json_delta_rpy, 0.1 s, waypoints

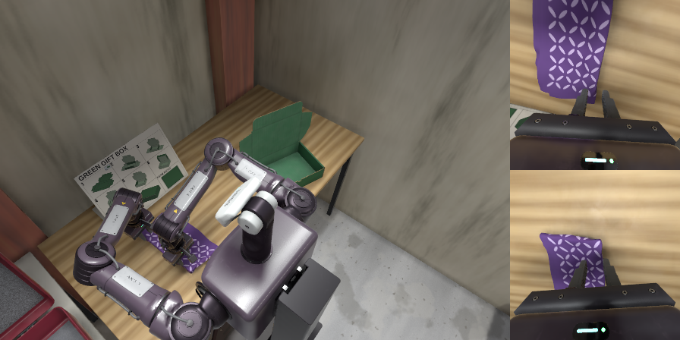R 372 39 867, 1 -9 -100, -8 99 -9, 30. L 566 65 869, 1 -9 -100, -13 99 -9, 26. Base. Camera -177 302 2073, 40 -50 -77, -77 -64 1

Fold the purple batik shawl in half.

{"right": {"position": {"x": 4.8, "y": -19.4, "z": -0.5}, "rotation": {"roll": 0.7, "pitch": 0.0, "yaw": -9.0}, "grip": 0.51}, "left": {"position": {"x": -1.8, "y": 16.0, "z": 3.9}, "rotation": {"roll": -1.2, "pitch": 2.3, "yaw": 7.6}, "grip": 0.51}, "base": {"forward": 0.0, "left": 0.2, "turn_left": 0.0}}
